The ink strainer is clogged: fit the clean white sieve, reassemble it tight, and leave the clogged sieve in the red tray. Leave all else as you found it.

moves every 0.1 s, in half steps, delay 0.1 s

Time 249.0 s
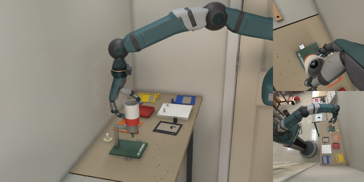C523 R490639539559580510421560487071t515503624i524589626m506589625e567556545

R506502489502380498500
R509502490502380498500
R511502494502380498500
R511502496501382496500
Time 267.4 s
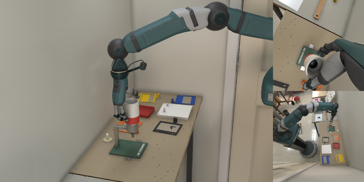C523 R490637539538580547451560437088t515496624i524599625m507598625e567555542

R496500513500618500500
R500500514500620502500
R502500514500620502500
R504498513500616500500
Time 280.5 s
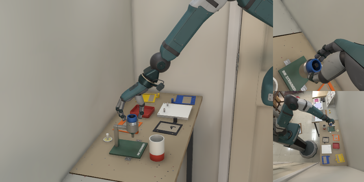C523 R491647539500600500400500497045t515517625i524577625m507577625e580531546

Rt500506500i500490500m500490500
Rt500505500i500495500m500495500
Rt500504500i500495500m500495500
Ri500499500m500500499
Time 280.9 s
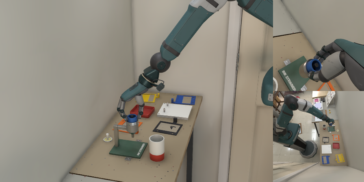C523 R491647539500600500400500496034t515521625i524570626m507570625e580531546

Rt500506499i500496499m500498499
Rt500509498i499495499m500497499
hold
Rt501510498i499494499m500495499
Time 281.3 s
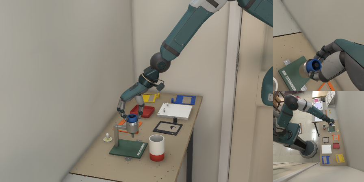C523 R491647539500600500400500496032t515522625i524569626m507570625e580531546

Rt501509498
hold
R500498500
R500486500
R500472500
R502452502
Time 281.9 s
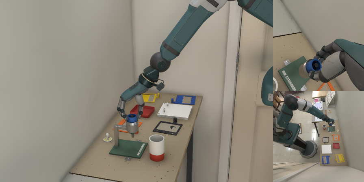C523 R491646539500600500400500496032t515522624i524569626m507569625e581530546

R505442503
R514452512500502500500
R526476524500504498500
R539512536500506498500
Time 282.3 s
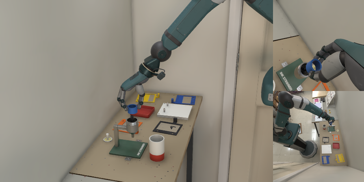C523 R492637540500600500400500497032t515522624i524569626m507569625e586524547

R546544547500508500500
R551568548500510500500
R551582548500510500500
R546592545500508500500
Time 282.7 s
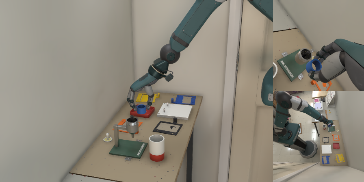C523 R502643549500600500400500503032t515522624i524569626m507569625e587523550

R540596542500508500500
R534600533500506500500t502510498
R527598526500506500500
R517582515
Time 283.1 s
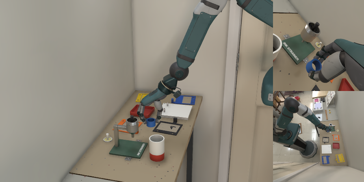C523 R510664557500600500400500509032t515522624i524569626m507569625e579533555

R507562507
R501540504
R500526502
hold
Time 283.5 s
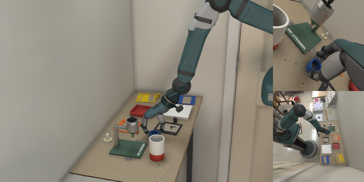C523 R513677559500600500401500510032t516523624i524569626m507569625e573543556

R500504500t501507499i499496499m500497499
Rt500502500i500499500m500499500
Rt500499500i500501500m500501500
Rt500497500i500503500m500503500
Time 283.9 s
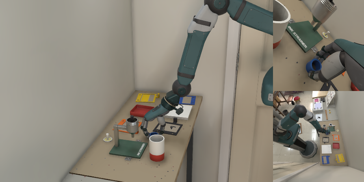C523 R513679559500600500401500510032t516522624i524569626m507569625e572544556

Rt500495500i500505500m500505500
Rt500494500i500508500m500507500
Rt500497500i500506500
Ri500503500
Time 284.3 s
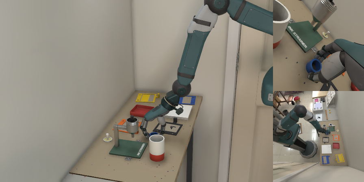C523 R513679559500600500401500510043t515517624i524575626m507575625e572544556

hold
hold
R500486502
R500470500t500506500i500493500m500494500
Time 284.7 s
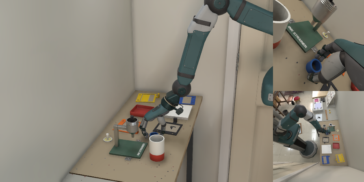C523 R513679559500600500401500510047t515516624i524578626m507577625e572544556

R498446498t500511500i500489500m500489500
R497426494t500505500i500497500m500499500
R488408490500496500500t500503500i500495499m500497500
R481400481
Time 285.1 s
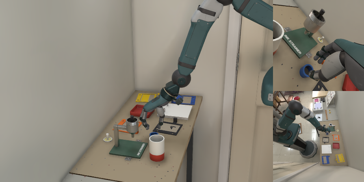C523 R512669558500600500401500510031t516524624i524570626m507570625e577536556

R469400471500494498500t500505499i499494499m500495499
R461408462500492498500t500501500i499500500m499500500
R450418454500490500500t500504499i500499500m500499500
R442432445500488500500t500501501i501501501m500499501
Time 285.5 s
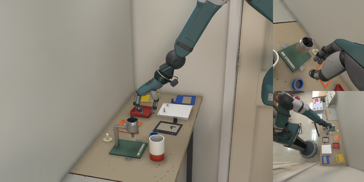C523 R505646552500600500400500505027t516526624i523566625m506569625e586524552

R442456445500490500500t500502500i500499500m500499500
R449484448500492500500t500499500i500501500
R463514464500494500500m500499500
R478534477500496500500t499500500i500501500
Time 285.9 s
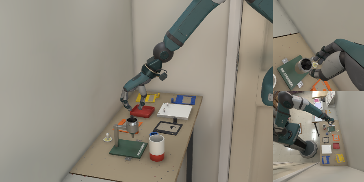C523 R493639541500600500400500497025t516527624i524567625m506568625e586524548

R490540489t500504500i500498500m500499500
R497532496t500503500i500497500m500497500
R502518498t500503500i500498500
Rt500499500i500501500m501500500
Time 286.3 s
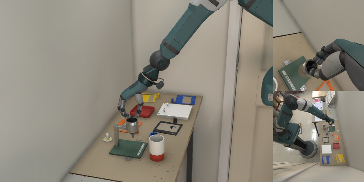C523 R491646539501600500400501496021t516530624i524565625m506565625e581530546

Rt500503499i500498499m500499499
Rt500504500i500496500m500495500
Rt500503500m500496500
Rt500502501i500497501m500496501
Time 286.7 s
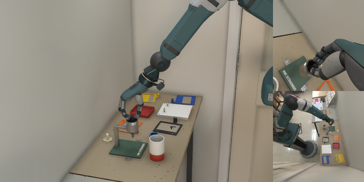C523 R491646539500600500400500496015t516532624i524563625m507562625e581530546

Rt499503500i500496500m500495500
Rt499504500i500495500m500495500
Rt500504500i500494500m500494500
Rt500504500i500495500m500495500
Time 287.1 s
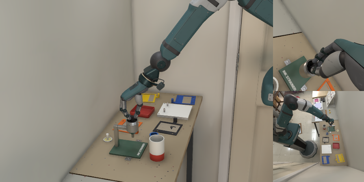C523 R491646539500600500400500496007t515535624i524558626m507557626e581530546

Rt500499500i500494500m500500499
Rt500504499i500498499m500498499
Rt501509497i499497498m499496498
Ri499499498
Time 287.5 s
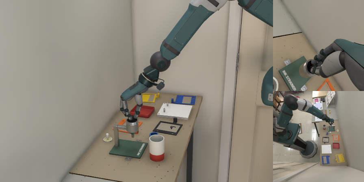C523 R491646539500600500400500496005t515535625i524554626m507556626e581530546

Ri499497499
hold
hold
R500488500t500506498
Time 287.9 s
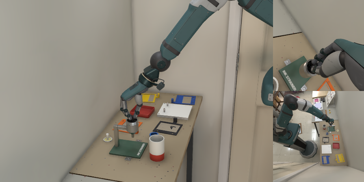C523 R491646539500600500400500496003t515537624i524555626m506555626e581530546

R500476502
R502466510500502500500
R504466524500504500500
R504476550500508500500
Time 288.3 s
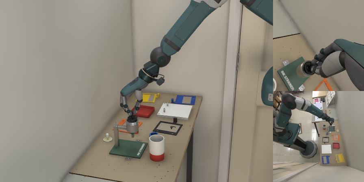C523 R491641540500600500400500497003t515537624i524555626m506555626e583528547

R509492576500514500500
R512506593500518500500
R513514603500518500500
R512522606500518500500
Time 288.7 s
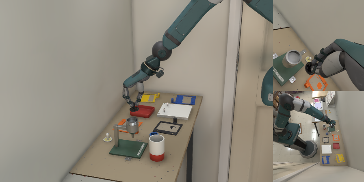C523 R494640556500600500400500508003t515537624i524555626m506555626e585525552

R512526606500520500500
R512528606500520500500
R514530605502518500500
R514534605502518500500t500507498i499495498m500496498
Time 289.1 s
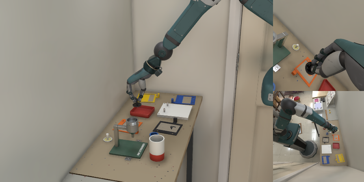C523 R496646578500600500402500522003t515537624i524555626m506555626e584528561

R513538603500518500500t500508498m500495498
R513538601500518502500t500509497
R513540601500518502500
R515546599502516500500t500508498m500496499
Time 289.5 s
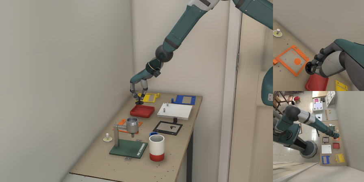C523 R499654599500600500406500535003t515537624i524554625m506555625e582534571

R514550595502516500500t500507498
R512552583500514500500t500508498m500496498
R509552565500512500500t500509497m500495497
R507542539t500510497
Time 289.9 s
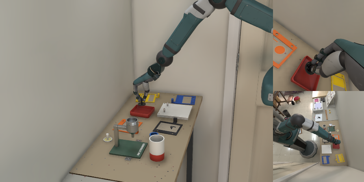C523 R501663615500600500410501544003t515537624i524554625m506555626e580543581

R503530520502502502500
R503516508
hold
hold
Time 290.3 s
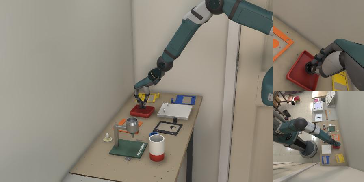C523 R502670621500600500411500546003t515537624i524554625m507555626e578549585

hold
R498506500
R498514500
R500524500
R500526500
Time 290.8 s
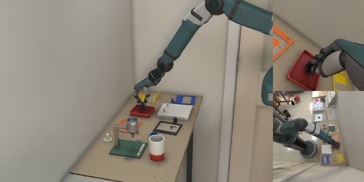C523 R502671621500600500411500546003t515537624i524554625m507555626e578550585

R500522500
R500516500
R500508500
Rt500507498i499496499m500496499
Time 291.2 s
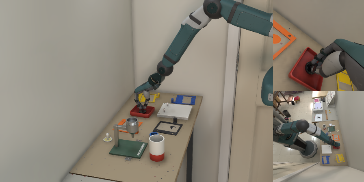C523 R502676621500600500411500546003t515537624i524554625m507555626e577554586

Rt500502500i500499500m500499500
Rt500499500i500501500m500501500
Rt500497500i500503500m500503500
Rt500495499i500505499m500505499
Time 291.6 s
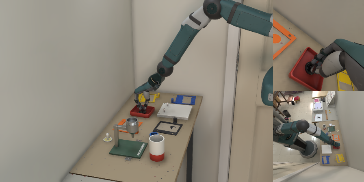C523 R502676621500600500411500546005t515536625i525555626m507556626e577554586

Rt500492499i501510499m500510499
Rt500495500i499508500m500507500
Rt500498500i499504500
hold
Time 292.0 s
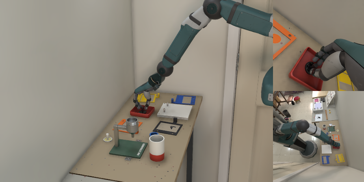C523 R502676621500600500411500546020t515529624i525564625m507564625e577554586

hold
R500488500i500500501m500499500
R500472498t500498501i500503501m500502500
R494458489500498500500i500502500
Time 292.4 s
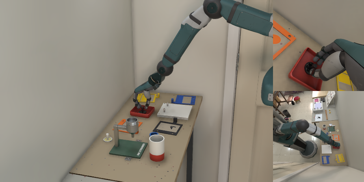C523 R502675621500600500411500546021t515529624i524565625m507565626e577553586

R485454474500494500500t500498500
R467456449500490500500
R453462425500486498500
R445472412500482498500
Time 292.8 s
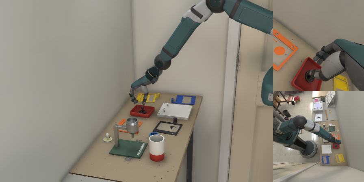C523 R497666613500600500409500542025t515527624i524566625m507567626e578547582

R441480404500482500500
R441488402500482500500
R441492400500482500500
R441498400500482500500
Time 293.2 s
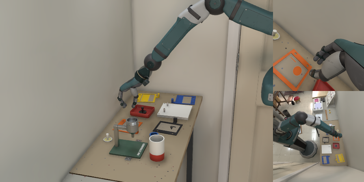C523 R485662594501600500404500529025t515527624i524566625m507567626e574547572

R441502400500482500500
R441508400500482502500
R441512402500484502500
R449524413498486500500
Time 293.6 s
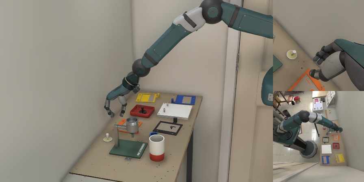C523 R472663574500600500401500515025t515527624i524566625m507567626e569553563

R457532428498490500500
R474532454500494502500
R488526476500496502500
R496516490
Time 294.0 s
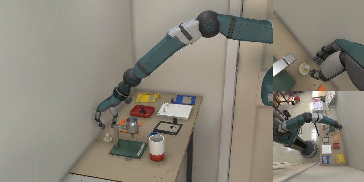C523 R464669561501600500400501509025t515527624i524566625m507567626e565564556

hold
hold
hold
R500514500t501502500m499498499
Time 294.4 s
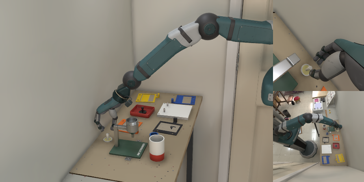C523 R464670560500600500400500508025t515527624i524566625m507567626e564566556

R500528500t501506499i500498500m499496499
R500536500t500502500i499500500m500499500
R500532500t500504499i500498499m500498499
R502522500t500499500i500499500m501500500
